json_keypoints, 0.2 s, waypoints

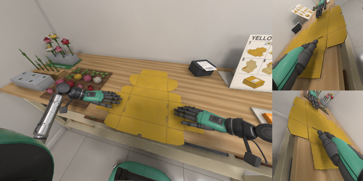R 379 -184 821, 9 20 -97, 44 87 22, 30, tips 56 104 75, 27 144 97, 4 154 102, -17 144 97, -40 123 86. L 390 289 821, 9 -20 -98, -39 90 -22, 28, tips 56 -104 74, 27 -140 101, 4 -153 102, -17 -145 98, -40 -123 85. Base. Camera 147 21 1274, 66 19 -72, 24 -97 -4
{"right": {"points": [367.5, -208.1, 938.1, 367.7, -205.4, 815.6, 389.5, -162.0, 826.7], "thumb": [55.7, 103.8, 74.7], "index": [27.0, 143.6, 96.8], "middle": [4.1, 153.6, 101.6], "ring": [-17.4, 144.5, 97.0], "little": [-39.8, 122.5, 85.5]}, "left": {"points": [379.4, 312.4, 937.7, 381.1, 310.1, 815.4, 399.8, 267.2, 825.9], "thumb": [56.0, -103.8, 74.5], "index": [26.7, -140.1, 101.2], "middle": [4.0, -153.4, 102.3], "ring": [-17.4, -145.0, 97.6], "little": [-40.3, -123.1, 85.1]}, "base": [0.0, 0.0, 0.000]}

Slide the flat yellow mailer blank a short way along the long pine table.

{"right": {"points": [365.7, -208.6, 920.8, 366.0, -205.8, 798.3, 387.6, -162.7, 809.4], "thumb": [55.3, 103.5, 75.0], "index": [27.1, 143.1, 97.2], "middle": [4.0, 152.9, 102.2], "little": [-39.9, 121.7, 86.0]}, "left": {"points": [379.1, 313.4, 921.4, 381.1, 311.0, 799.1, 399.6, 268.1, 809.6], "thumb": [55.1, -103.1, 75.2], "index": [26.4, -142.9, 97.5], "middle": [4.0, -153.5, 102.2], "ring": [-17.4, -145.1, 97.4], "little": [-40.4, -123.0, 85.2]}, "base": [0.1, 0.0, 0.000]}
